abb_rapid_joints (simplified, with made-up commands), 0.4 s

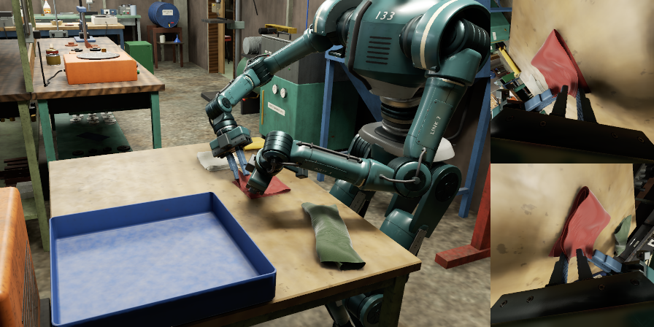R joints 44 44 -67 93 96 -57 167, 424 -93 32, -7 67 -74, -66 52 54, 17. L joints 19 7 -25 91 54 -88 168, 420 -5 32, -7 -67 -74, 66 52 -54, 18. Torso joints 435. Base. Camera 873 958 518, -37 -85 -37, -92 40 2
T_ROB_R: MoveAbsJ [44.0,43.7,-67.1,92.9,96.3,-57.4,167.4], v10, fine, tool0;
T_ROB_R: g_MoveTo 16.9;
T_ROB_L: MoveAbsJ [19.3,7.4,-25.5,91.3,54.4,-88.3,168.4], v10, fine, tool0;
T_ROB_L: g_MoveTo 17.5;
Set_torso [434.5];
Set_base [0.0,0.0,0.0];

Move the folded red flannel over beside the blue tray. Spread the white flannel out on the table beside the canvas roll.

T_ROB_R: MoveAbsJ [43.7,46.7,-65.7,93.8,98.5,-58.8,165.3], v60, fine, tool0;
T_ROB_L: MoveAbsJ [19.0,9.0,-24.2,92.5,55.7,-89.4,167.9], v40, fine, tool0;
Set_base [0.2,0.0,0.0];
